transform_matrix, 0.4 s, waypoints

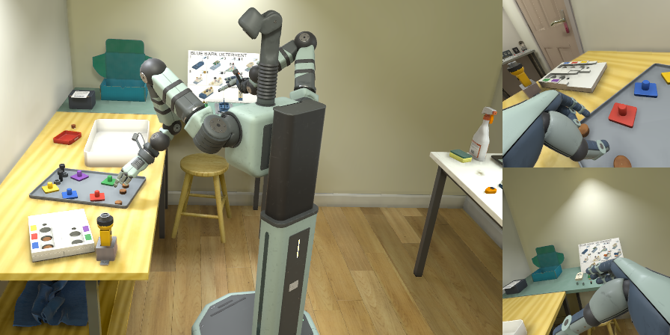R 522 -208 312, 80 42 -42, 53 -82 20, 81, tips 13 -10 103, 18 89 104, 3 90 105, -11 90 102. L 371 382 74, 47 27 -84, 48 -88 -1, 28, tips 13 -11 104, 13 -67 106, 6 -36 62, -8 -34 55. Base. Camera -1135 1197 911, 65 -63 -41, -67 -74 7
right matrix: 0.257 0.535 0.805 0.522 0.385 -0.821 0.422 -0.208 0.886 0.201 -0.417 0.312; gripper: 0.081; thumb: 0.013 -0.010 0.103; index: 0.018 0.089 0.104; middle: 0.003 0.090 0.105; ring: -0.011 0.090 0.102
left matrix: 0.739 0.481 0.471 0.371 0.400 -0.877 0.267 0.382 0.542 -0.009 -0.841 0.074; gripper: 0.028; thumb: 0.013 -0.011 0.104; index: 0.013 -0.067 0.106; middle: 0.006 -0.036 0.062; ring: -0.008 -0.034 0.055
base: 0.000 0.000 0.000

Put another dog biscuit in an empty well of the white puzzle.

right matrix: 0.256 0.535 0.805 0.522 0.385 -0.820 0.423 -0.208 0.887 0.202 -0.416 0.312
left matrix: 0.755 0.448 0.479 0.385 0.376 -0.894 0.242 0.344 0.536 -0.003 -0.844 0.062
